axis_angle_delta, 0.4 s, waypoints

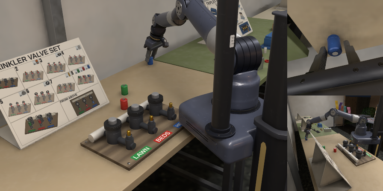R 795 -25 36, 31 15 -94, -45 89 -1, 40. Base. Camera -733 684 646, 82 -36 -44, -42 -91 -5

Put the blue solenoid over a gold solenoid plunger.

position: -0.1 0.0 0.5; gripper: 2.1
base: 0.0 0.0 0.0
